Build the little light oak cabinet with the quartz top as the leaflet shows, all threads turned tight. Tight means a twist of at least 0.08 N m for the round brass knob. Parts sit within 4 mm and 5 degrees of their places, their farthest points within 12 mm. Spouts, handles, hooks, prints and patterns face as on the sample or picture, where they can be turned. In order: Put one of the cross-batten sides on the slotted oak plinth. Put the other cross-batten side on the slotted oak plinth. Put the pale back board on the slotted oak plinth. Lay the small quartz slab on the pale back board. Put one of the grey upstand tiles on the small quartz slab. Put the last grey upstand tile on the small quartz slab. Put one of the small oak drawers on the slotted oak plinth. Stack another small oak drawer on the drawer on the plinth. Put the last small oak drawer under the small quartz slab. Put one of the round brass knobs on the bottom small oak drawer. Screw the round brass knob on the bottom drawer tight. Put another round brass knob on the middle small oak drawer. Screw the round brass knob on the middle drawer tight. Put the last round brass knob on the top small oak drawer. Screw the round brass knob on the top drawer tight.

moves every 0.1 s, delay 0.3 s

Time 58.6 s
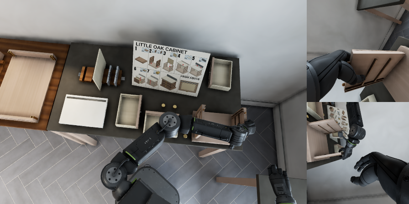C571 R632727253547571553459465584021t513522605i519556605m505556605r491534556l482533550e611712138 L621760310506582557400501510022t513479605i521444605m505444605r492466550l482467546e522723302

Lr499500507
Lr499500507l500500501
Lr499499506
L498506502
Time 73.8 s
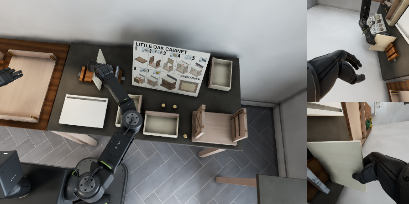C571 R424766400507575565401500511002t513532604i517547605m504547605r491534556l482533550e480729305 L341727366509571570410535476021t513478605i520444605m506444605r492466555l482467550e267712275

R518449484500504500500
R529447476500507501500
R537449470500510501500e537471478
R543453467500511501500
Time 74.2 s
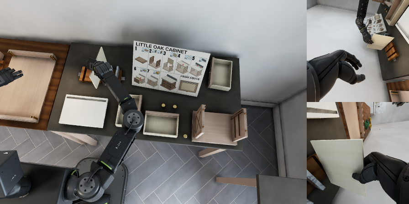C571 R426757398508575565401500512002t514532604i517548606m504546605r491534556l482533550e482725305 L340727366509571570410535476021t513478605i520444605m506444605r492466555l482467550e267712275

R548458467499512500500
R552463468499513500500
R555468469499514500500
R558473470499515501500
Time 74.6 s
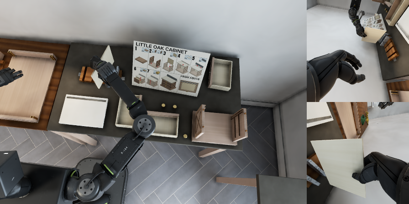C571 R438740389515575564403499523002t514533604i517548606m504546605r491534556l482533550e495716298 L341727366509571570410535476021t513478605i520444605m506444605r492466555l482467550e267712275

R561477471499515500500
R564481473499516500500
R565484475500516500500
R566486477500516500500e519495463
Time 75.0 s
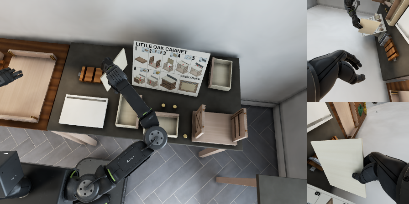C571 R457729378525576560408499539002t514533604i517548606m504546605r491534556l482533550e507711285 L341727366509571570410535476021t513478605i520444605m506444605r492466555l482467550e267712275

R566488479500516500500e516495465
R567488480499517500500
R567489481499517500500
R567489482499517500500
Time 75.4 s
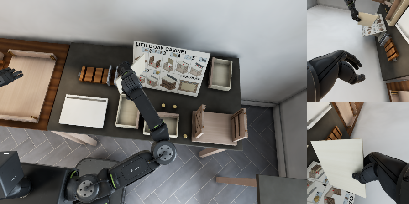C571 R480724370535576555417499555002t514533604i517548606m504546605r491534556l482533550e515709272 L341727366509571570410535476021t513478605i520444605m506444605r492466555l482467550e267712275

R567489483500517500500
R567490484500517500500
R567489485500517500500
R567489485500517500500
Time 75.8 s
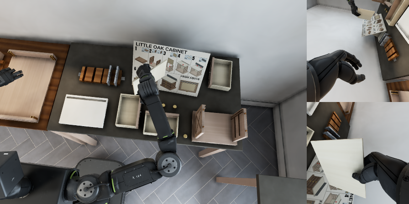C571 R503720364545577546429499571002t514533604i517548606m504546605r491534556l482533550e519708261 L341727366509571570410535476021t513478605i520444605m506444605r492466555l482467550e267712275

R566489484499517500500
R566490483500517500500
R566490483500517500500
R567490482500518500500e499494500
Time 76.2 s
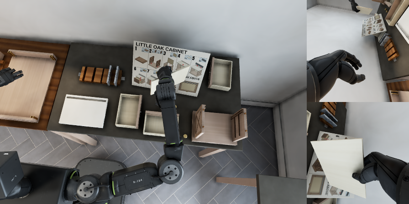C571 R527717359552577536445499583002t514533604i517548606m504546605r491534556l482533550e520708256 L341727366509571570410535476021t513478605i520444605m506444605r492466555l482467550e267712275

R567491481499518499500
R566491480499518499500
R565493478499518499500
R564494476500519499500
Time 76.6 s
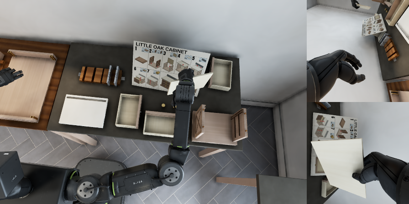C571 R551714353558578524463499593002t514533604i517548606m504546605r491534556l482533550e521707254 L341727366508571570410535476021t513478605i520444605m506444605r492466555l482467550e267712275

R564497474500519499500
R562499472500519499500
R559501470500518499500
R549502472500516499500
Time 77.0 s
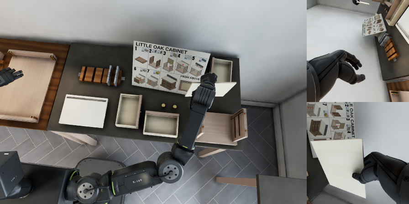C571 R571712346561578512481500598002t514533604i517548606m504546605r491534556l482533550e520705257 L341727366508571570410535476021t513478605i520444605m506444605r492466555l482467550e267712275

R538503476499513499500
R523501485499508499500
hold
R501498498
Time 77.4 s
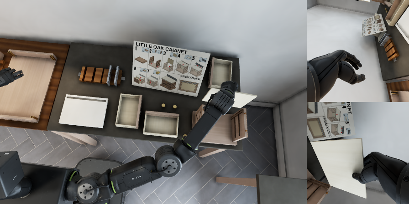C571 R594713334562579498504500600002t514533604i517548606m504546605r491534556l482533550e518703262 L341727366508571570409535476021t513478605i520444605m506444605r492466555l482467550e267712275

R498498499500501499500
hold
hold
hold
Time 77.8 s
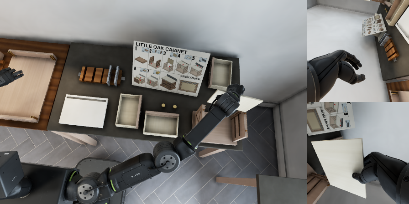C571 R598714332562578494509500600002t514533604i517548606m504546605r491534556l482533550e516700266 L341727366508571570409535476021t513478605i520444605m506444605r492466555l482467550e267712275

hold
hold
R497498500
hold
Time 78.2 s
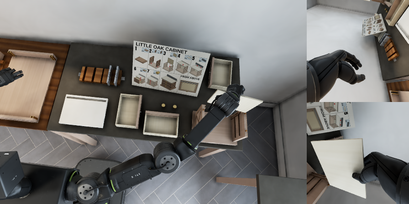C571 R598714332562578494510500600002t514533604i517548606m504546605r491534556l482533550e517701266 L341727366508571570409535476021t513478605i520444605m506444605r492466555l482467550e267712275

R497498500
hold
hold
hold
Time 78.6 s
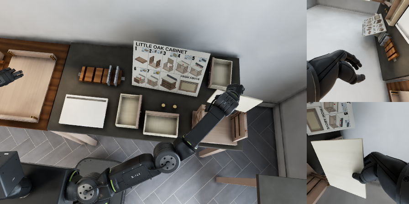C571 R598714332562578494510500600002t514533604i517548606m504546605r491534556l482533550e517701266 L341727366508571570409535476021t513478605i520444605m506444605r492466555l482467550e267712275

R498499498501498500500
R498500498501497500500
R498501497500496500500
R498501498500496500500
R498501498500496500500
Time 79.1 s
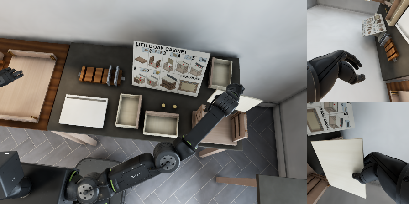C571 R597714332562578494509500600002t514533604i517548606m504546605r491534556l482533550e517701266 L341727366508571570409535476021t513478605i520444605m506444605r492466555l482467550e267712275

R498501498500495500500
R498501497500495500500
R498501497500495501500
R498501497500496501500
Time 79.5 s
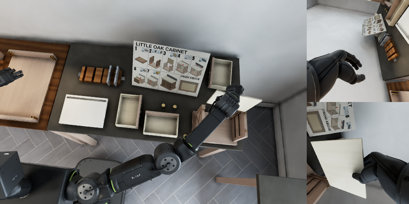C571 R597715332562578497504500600002t514533604i517548606m504546605r491534556l482533550e517701265 L341727366508571570409535476021t513478605i520444605m506444605r492466555l482467550e267712275

R498501498500496501500
R498501498500496500500
R498500498500496500500
R498500497500496500500
